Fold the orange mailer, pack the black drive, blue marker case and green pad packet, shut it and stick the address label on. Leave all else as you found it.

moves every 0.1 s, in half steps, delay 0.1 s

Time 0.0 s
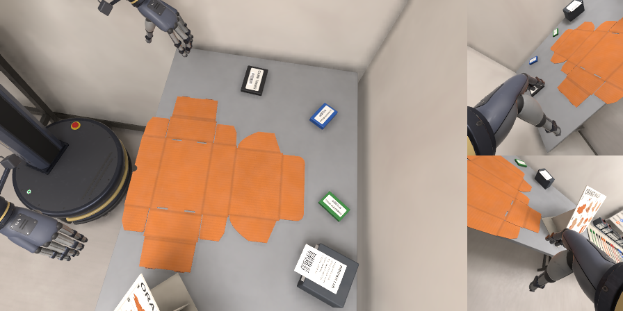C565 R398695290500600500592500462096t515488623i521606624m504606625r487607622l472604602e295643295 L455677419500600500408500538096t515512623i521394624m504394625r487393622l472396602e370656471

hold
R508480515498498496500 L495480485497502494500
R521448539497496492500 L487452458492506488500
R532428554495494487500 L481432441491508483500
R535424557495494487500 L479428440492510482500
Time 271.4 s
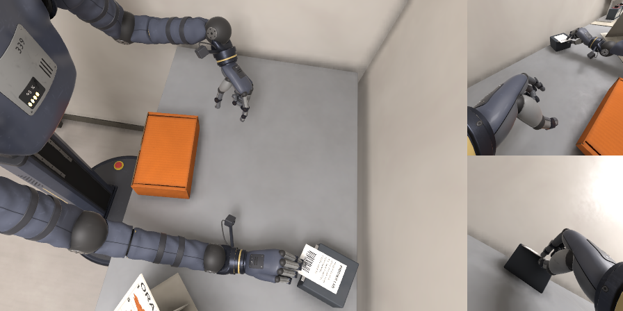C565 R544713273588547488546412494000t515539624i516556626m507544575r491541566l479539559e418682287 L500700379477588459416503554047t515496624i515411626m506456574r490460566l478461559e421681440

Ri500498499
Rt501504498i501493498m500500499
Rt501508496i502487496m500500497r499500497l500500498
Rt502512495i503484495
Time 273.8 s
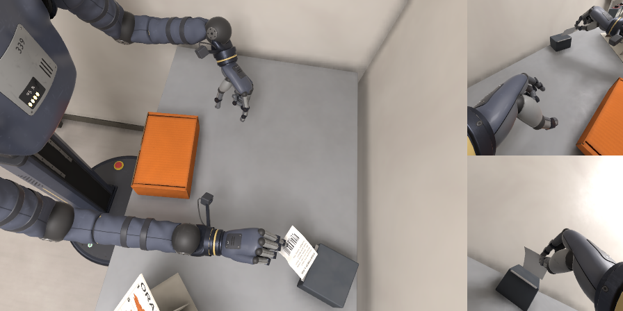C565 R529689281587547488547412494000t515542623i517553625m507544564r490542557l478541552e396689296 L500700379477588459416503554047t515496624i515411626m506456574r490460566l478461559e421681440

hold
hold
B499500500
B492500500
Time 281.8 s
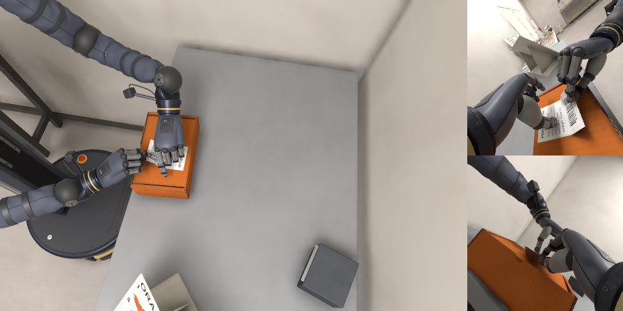C565 R441707345578550537545413522000t515542623i518551625m506545563r490543556l478542551e324688287 L456705341501594467500533594045t515494624i515411626m506456574r490460566l478461559e397680425

R503496503t501497500i501502500 Lt501504500
R504496504t501496500i501503500 Lt501504500
R506496503t501496500i501505501
R506494503t501490501i498510501m500499505r500499504l501498502 Lt502505500
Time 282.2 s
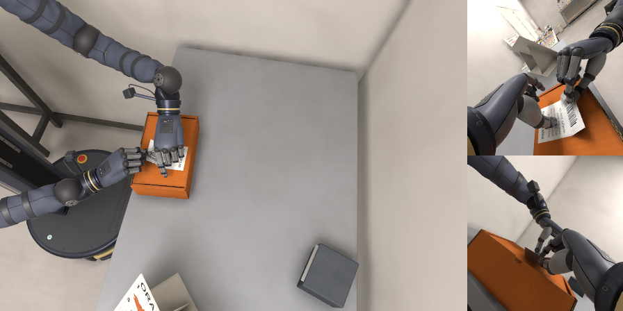C565 R442706345578550537545413521000t515538624i519554625m506545563r490542556l478542551e324688288 L456705341501594467501533594045t514494625i515411626m506456574r490460566l478461559e397680425

R506496503t501489500m500500506l500499503 Lt502505499
R504498501t501490500i497506500m500500506r500499507l501498505
Rt501493500i498503500m500500506r500499505l500499503 Lt502506499
R503500500m500500502r500499505l501498503
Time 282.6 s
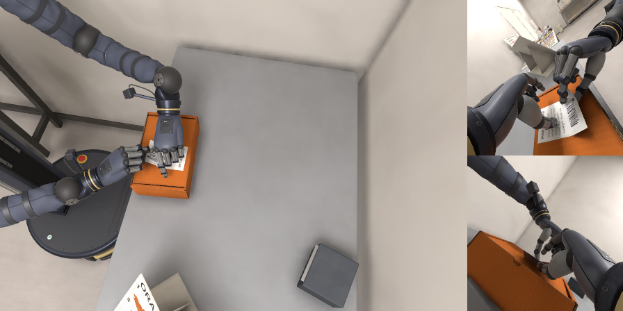C565 R442705346578550537545413521013t515526624i517564626m506545569r490541562l478540555e325688288 L456706341501594467501533594046t515495624i515411626m506456574r490460566l478461559e397680425

Ri499500500m500500502r500500502l501499503 Lt502506500
Rt500500501m500500502r500500502
Rt500502501m500499503
Rl500500501
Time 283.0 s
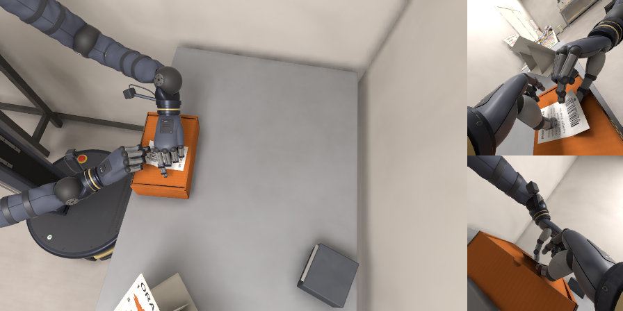C565 R442705346578550537545413521015t516524624i516564626m506544573r490540566l479539558e325688288 L456706340501594467501533594046t515495624i515411626m506456574r490460566l478461559e397680425

R501500499t500503500
R496500499t500503500 Lt503506500
R490502496
R486500495t500503499
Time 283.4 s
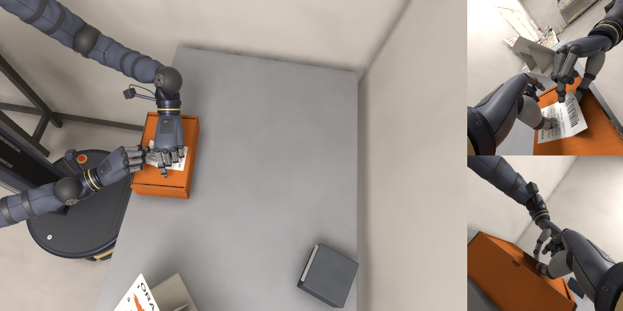C565 R442705346578550537545413521012t515526625i516564626m506543574r490540566l479539559e324688287 L456706341501594467501533594046t515495624i515411626m506456574r490460566l478461559e397680425

R484498494t500503499
R484498494t500503499 Lt499507500
R487500493
R487500493t500503499 Lt496508500
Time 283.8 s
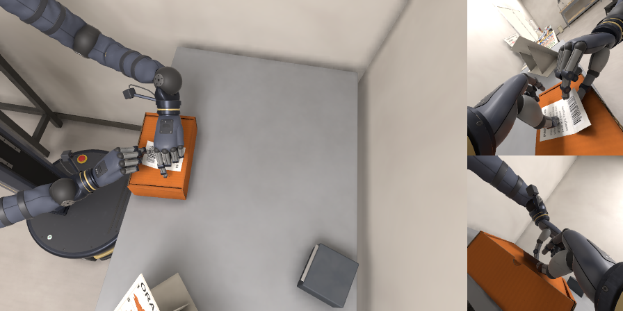C565 R439706345578550537545413521011t515528625i516564626m506543574r490540566l479539559e321687287 L456706340500594467500533594046t519495624i515411626m506456574r490460566l478461559e396680425

R484498494 Lt496507499
R484496494
R484498494 Lt496507499
R484500494
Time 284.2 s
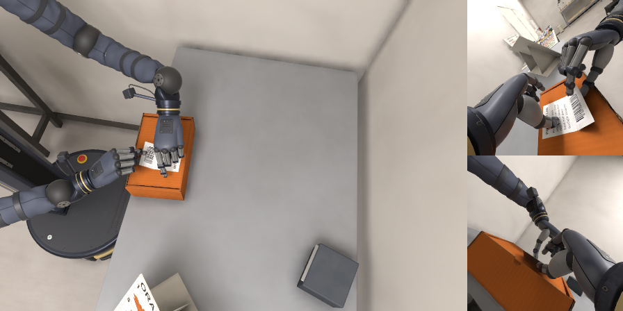C565 R436705344578550537545413521010t515529624i516564626m506543574r490540566l479539559e319686286 L456706340500594467500533594047t519496624i515411626m506456574r490460566l478461559e396680425

R487500493t500501500
R490502496t500499501 Lt496506499
R491502498
R491502498t500499500
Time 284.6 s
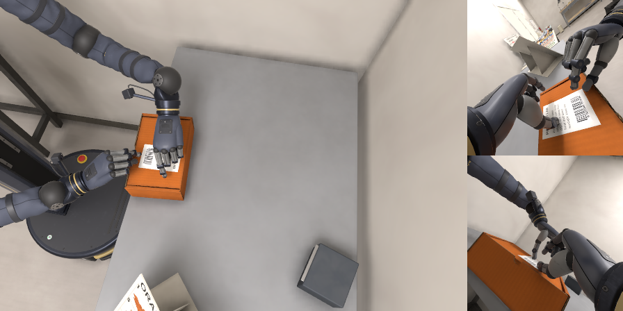C565 R433705343578550537545413521009t515530624i516564626m506543574r490540566l479539559e316685285 L456706340500594467500533594047t519496624i515411626m506456574r490460566l478461559e396680425

R494502497 Lt497506500
Lt497505500
R501500499
hold
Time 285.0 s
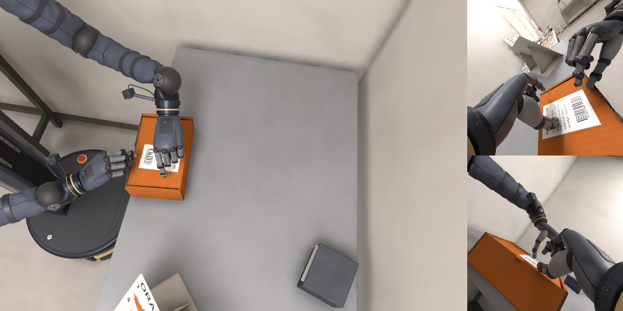C565 R431705342578550537545413521010t515529624i516564626m506543574r490540566l479539559e315685284 L456706340500594467500533594047t519495624i515411626m506456574r490460566l478461559e396680425

hold
R503502500 Lt496505500
hold
R506502500
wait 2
R503502500
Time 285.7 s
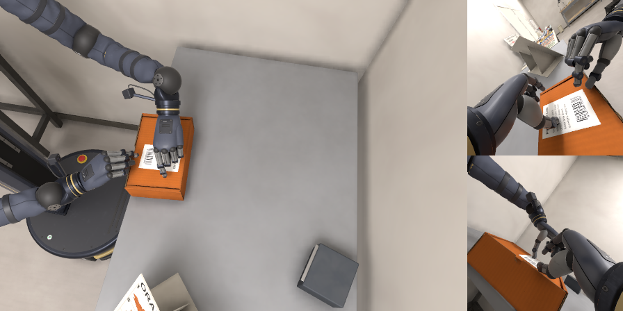C565 R432705342578550537545413521010t515529624i516564626m506543574r490540566l479539559e315685284 L456706340500594467500533594047t518495624i515411626m506456574r490460566l478461559e396680425

hold
R501500499t500496500i499504500 L503514500t496498500i500503500
R493490490498506509500t500495500i499505500 L503500500t496488500i500511500
R487482482495510517500 L501488501496500502500i500511500
R493480478495510520500 L502484504490490505500t498489500i500511500
R507484474495510517500 L498492509486478509500t500491500i500511500
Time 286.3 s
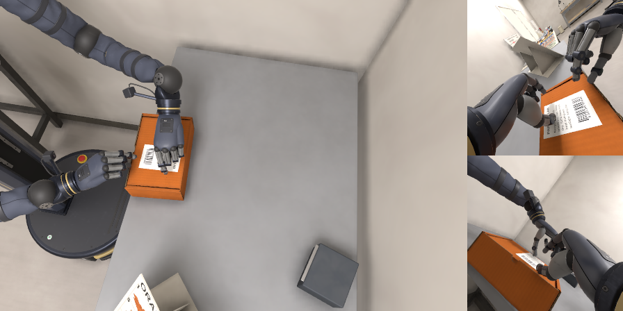C565 R430703339575559532555419521017t515525624i515569626m506543574r490540566l479539559e309684286 L456704341499593464497536593029t515484624i515422626m506456574r490460566l478461559e395680425

R529488469495512520500 L496498510483472512500t500492500i500506500
R545490463494516524500 L498500511483472512500t500498500i500505500
R551490460493516529500 L498502511485474513500t500497500
R551492460493516529500 L498504511485474513500i501505499
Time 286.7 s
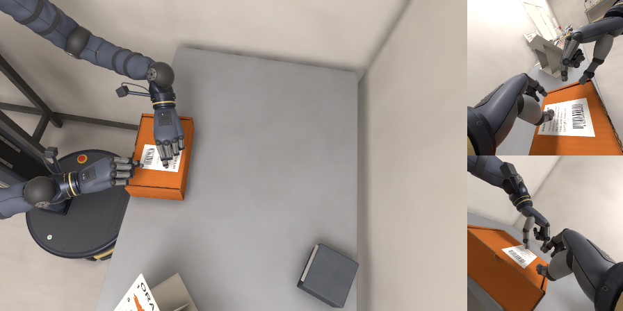C565 R438701331566572521570431518017t515524624i515569626m506543574r490540566l479539559e314686290 L455703343499589454474545586020t515478624i515430626m506456574r490460566l478461559e386684427

R552492461491516527500 L496502510485472510500t501492499i501510498m500500498r500500498l501500499
R554494465491516527500e570516513 L496504510488474510500t500499500i499500500m501500500r500500501l500500501
R549496474494516524500e573510497 L496508507490484507500i499497501m500500501r500500501
R543502483494514521500e568506492 L499516501i499495501m500500501
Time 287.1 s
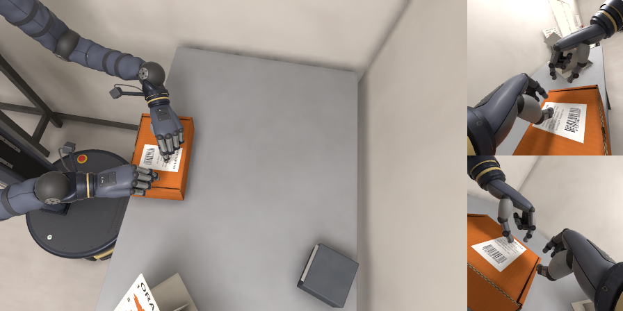C565 R449700323552585510584447512017t515524624i515569626m506543574r490540566l479539559e329689293 L454704345502584445457550575015t515475624i515432625m507457574r490460566l478461560e377687427

R537508501494512519500e561504502 L501520499500500500500t500501500
R530514514495510517500e553502511 L501518499e503498506
R516522515e531498496 Le503498508
R505530507e510496477 L499508501
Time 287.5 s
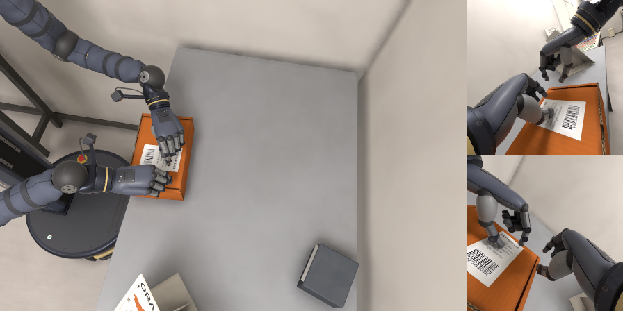C565 R455703325542591504590458508017t515524624i515569626m506543574r490540566l479539559e339690293 L454707345502583445457550575014t516472624i515431626m506456574r490460566l478461560e377687428

R500534497e502496469 Lt499504501
R500532497500500500500e502496472 L496504499t499505501
R500522497e502498483 L475504501t499506501e485500522
Rt500496501e500500494 L455506505t499506501
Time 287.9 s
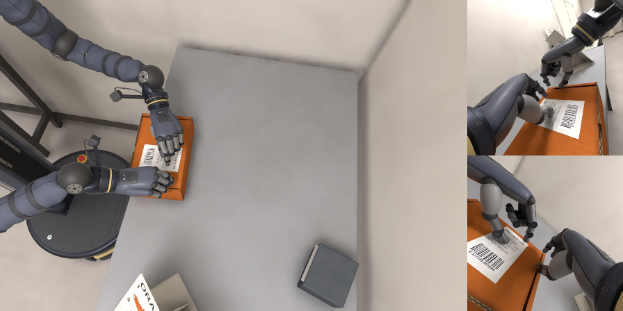C565 R454708324543590504590457508012t515529623i515569626m506543574r490540566l479539559e340689288 L452707345502584445457550575014t515473624i515431626m506456574r490460566l478461560e376687430

Rt500494502 L447506508t500506501
Rt500492502 L448506509t500507501
Rt500491503 L460506517
Rt500490503 L477506525t500507501
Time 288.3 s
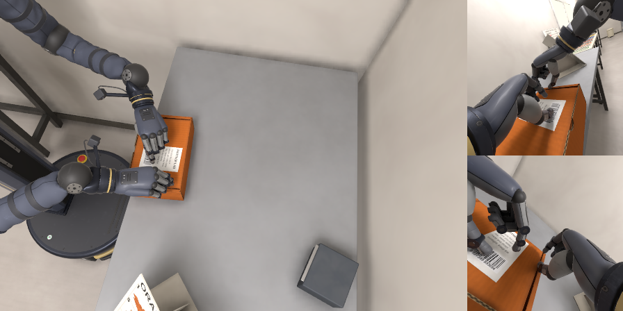C565 R454707324543590504590457508012t515530623i515569626m506543574r490540566l479539559e340689288 L441707347502584445457550575016t515474624i515431626m506456574r490460566l478461560e367687435

Rt500489502 L500506527t500507501
Rt500488502 L521506525
Rt500487502 L537506516
Rt500487502 L550506505
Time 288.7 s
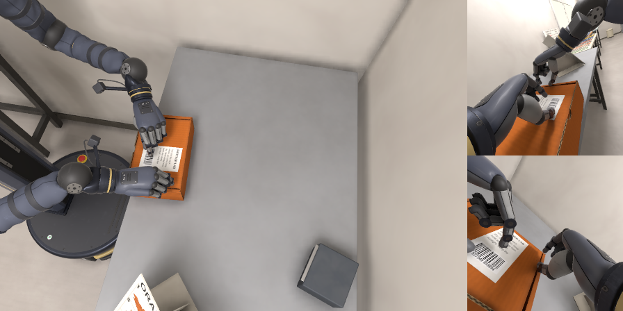C565 R454707324543590503590457508012t515529624i515569626m506543574r490540566l479539559e340689288 L444707352502583445457550575017t518475624i515431626m506456574r490460566l478461560e368686438

Rt500486502 L559506498t496506501
Rt500485502 L562506495t495506501
Rt500484502 L562508492t494506501
L560508491
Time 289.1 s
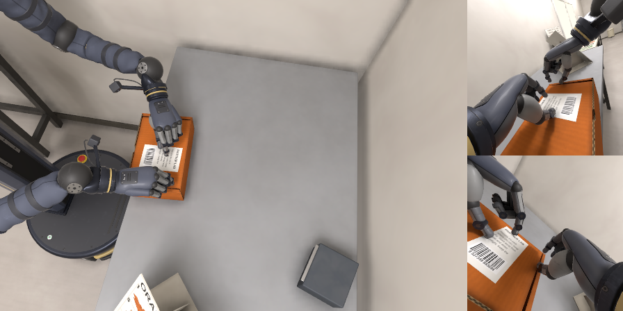C565 R455707324543590503590457508013t515528624i515569626m506543574r490540566l479539559e341689288 L456706351502583445457550575017t518475625i515431626m506456574r490460566l478461560e379685434

Rt500483501 L555510485t493506500
Rt500482501 L542510479t493506500
Rt500482501 L520510472t493507500
Rt500482502 L499510469t493507501
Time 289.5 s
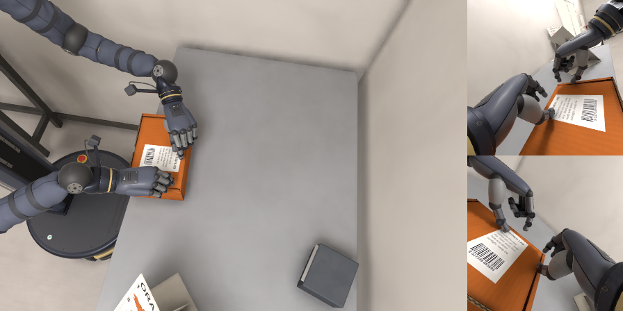C565 R455707325543590503590457508014t515527623i515569626m506543574r490540566l479539559e341689288 L464706347502583445457550575017t515476624i515431626m506456574r490460566l478461560e386684429

Rt500481502 L478512477
L461514486
R499520499t500481502 L447514495t502507501
Rt500481502 L441512499t504508501
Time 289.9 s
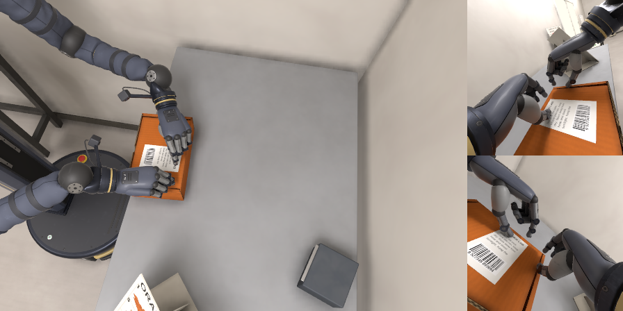C565 R455707325543590504590457508015t515526624i515569626m506543574r490540566l479539559e341689288 L457706345502584445457550575014t508473624i515431626m506456574r490460566l478461560e381686430

Rt500480502 L440510497t505509501e447510511
L442508492t505510502e449508505
L444508489t505510502
Rt501480501 L450508486t505509501
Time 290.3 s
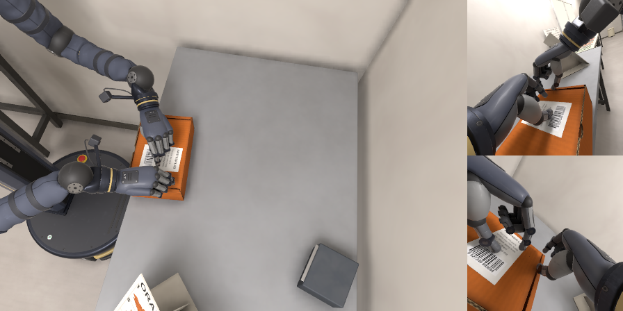C565 R455707325543590503590457508015t515526624i515569626m506543574r490540566l479539559e341688288 L444707343503584445457551575017t513476624i515431626m506456574r490460566l478461560e370687432

Rt501479501 L468508479
L491508475
L515508478t503507501
L533510485t501505501
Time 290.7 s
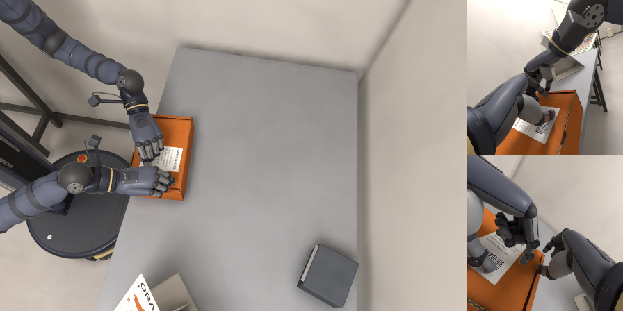C565 R455707325543590503590457508015t515526624i515569626m506543574r490540566l479539559e341689288 L442706340502584445457550575021t518479625i515431626m506456574r490460566l478461560e369688430

Rt501478501 L548510490t499503501
L558510494t495502501
L563508493t493503501
Rt501477501 L562508492t492504500e552488488
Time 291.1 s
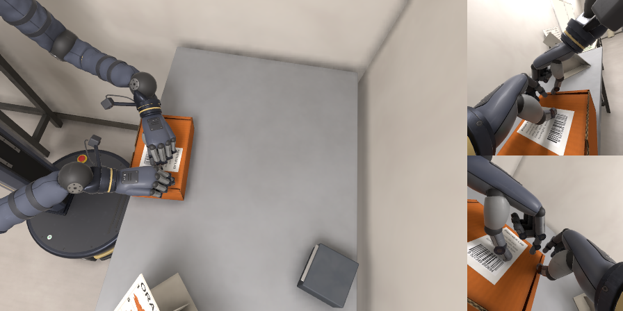C565 R455707325543590503590457508016t515526624i515569626m506543574r490540566l479539559e341689288 L452707338501583445457550575018t521476625i515431626m506456574r490460566l478461560e379687427

L561508493t491504500e558484496
L556510495t490504500e551484495
L538510497t492505500
Rt501477501 Lt492506501
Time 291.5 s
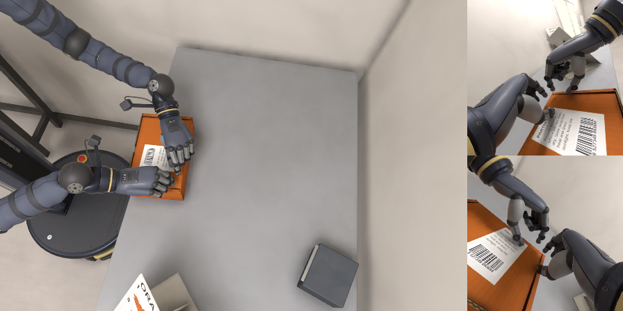C565 R455707325543590503590457508016t515525624i515569626m506543574r490540566l479539559e341689288 L463706337501583445457550575015t517474624i515431626m506456574r490460566l478461560e389684425

Rt501477501 L506510500
Lt492507501
R499522499 L506510500t492508500
R508522497 L515510498
R520522494 L525510496
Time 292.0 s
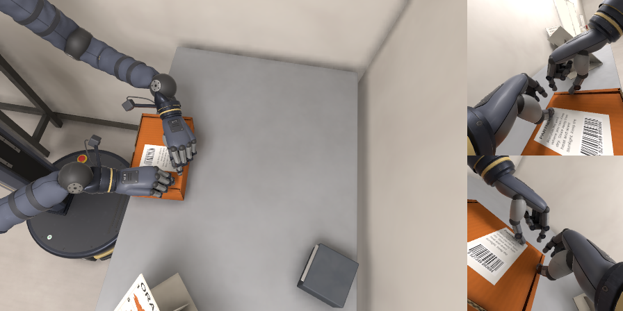C565 R456706325543590503590456508018t515523624i515569626m506543574r490540566l479539559e342689288 L464706337502583445457550575016t514474624i515431626m506456574r490460566l478461560e390683425

R527524492 L531510493t494508500
R531528490 L534512493
R533532487t499489500e521496492 L534512493
R532536486t498495500e521494486 L534514493t497506501e524488495
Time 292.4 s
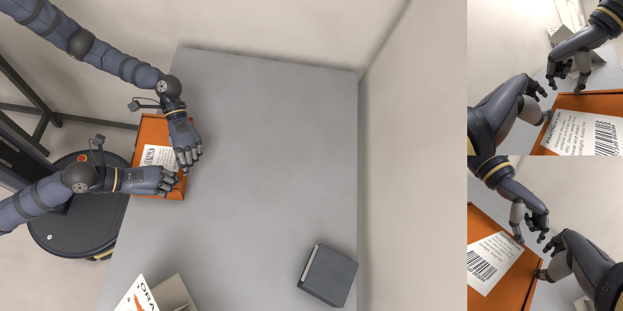C565 R459705324542590504590457508032t517509625i515569626m506543574r490540566l479539559e347688287 L468706336502583445457550575018t512477624i515431626m506456574r490460566l478461560e394681422

R526538486t497502501e508498491 L527514495
Rt496509501 Lt499504501
R511538491t497510501 Lt500504501
Rt498510500 Lt501504501
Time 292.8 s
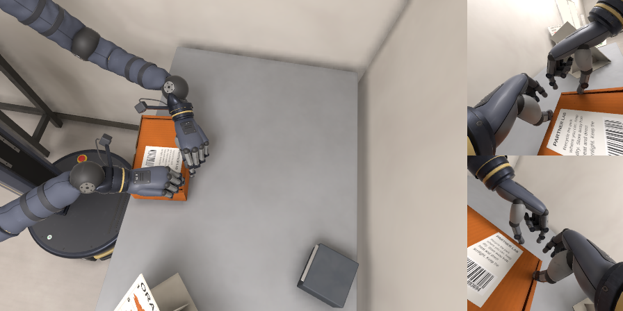C565 R462705324541591504591459508030t515511625i515569626m506543574r490540566l479539559e350687285 L472706336502583445457550575017t511476624i515431626m506456574r490460566l478461560e397680422

Rt498511500 L503510497t502505501
R510528493t498510499 L503506497501498501500t503505501
R507496493500496500500t498506499 L501478501510490501500t504505501
R498464493499492504500 L496450504518482498500t504504501
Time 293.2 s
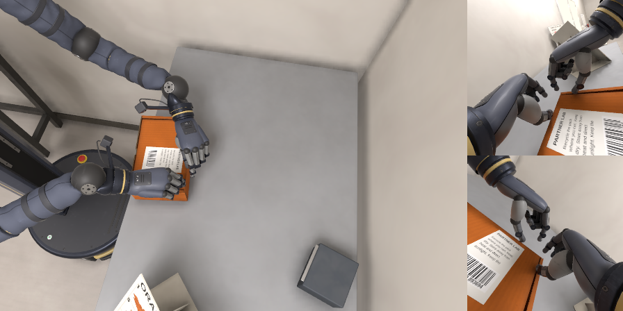C565 R463706323540592504591460509015t514526624i515569626m506543574r490540566l479539559e350687284 L472705336503585448454548575020t513478625i515431626m506456574r490460566l478461560e396680424

R484446494499492504500t500499500 L489442517518480495500t503500500
R467452491499492504500t501498500 L480454536515482495500t501497499
R450460486499492507500 L472466556518478495500t500496499
R437464483499490510500t501499500 L469474569523474496500
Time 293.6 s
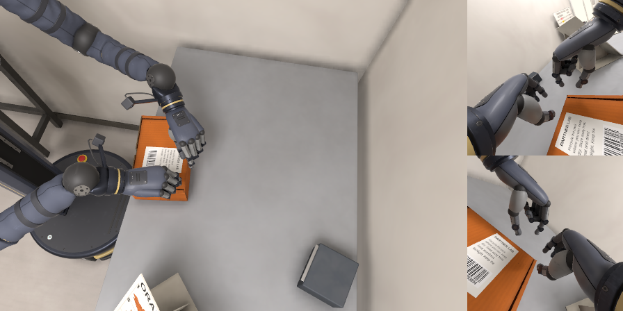C565 R458697321536593505592463514016t514525624i515569626m506543574r490540566l479539559e350685276 L469695342512590459446541574019t515478625i515431626m506456574r490460566l478461560e392681430

R431468480499490510500 L468478576525472496500
R428468477499490510500 L466480578525472496500e456510527
R427470476499490510500 L466480578525472496500e457508523
R433472479499490510500 L466482578525474496500e463506523
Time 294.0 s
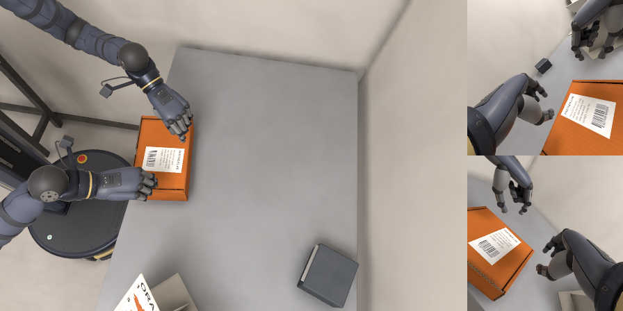C565 R443690316529595506593470521017t515524624i515569626m506543574r490540566l479539559e343681265 L462690359522595479432530567017t515476624i515431626m506456574r490460566l478461560e382683437

R459484489499494507500 L468482579525474496500
R486496498 L468484579527472495500
L468484579528472496500
L470486573524474498500
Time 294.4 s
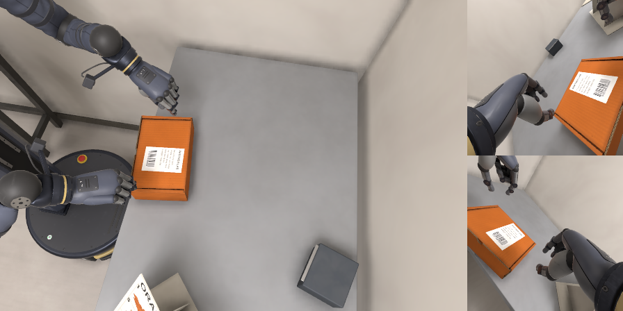C565 R435687314526596506593474524017t515524624i515569626m506543574r490540566l479539559e340679262 L455686377528596502420522556017t515476624i515431626m506456574r490460566l478461560e375684442

L481490545515484498500
L492498514
hold
R501500499
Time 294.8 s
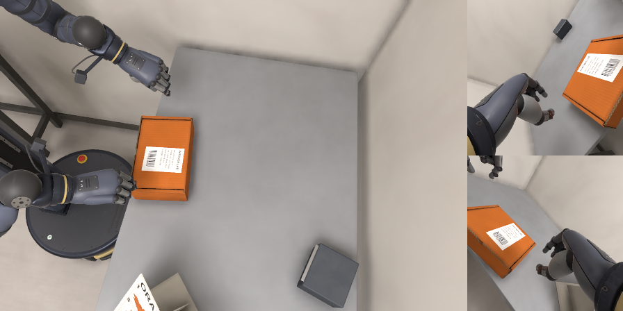C565 R435687314525596506593474524017t515524624i515569626m506543574r490540566l479539559e340679262 L451684385528595513415518550017t515476624i515431626m506456574r490460566l478461560e373684443

hold
hold
R497500500 L500500500
R497498500
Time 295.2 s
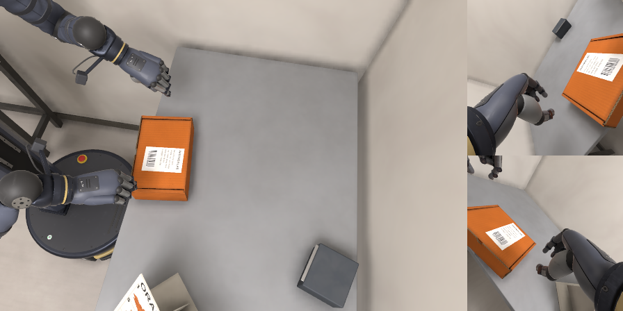C565 R435687314525597506593474524017t515524624i515569626m506543574r490540566l479539559e340679262 L452684385528595514415518550017t515476624i515431626m506456574r490460566l478461560e374684443

R499498499
hold
hold
L470530491493496493500
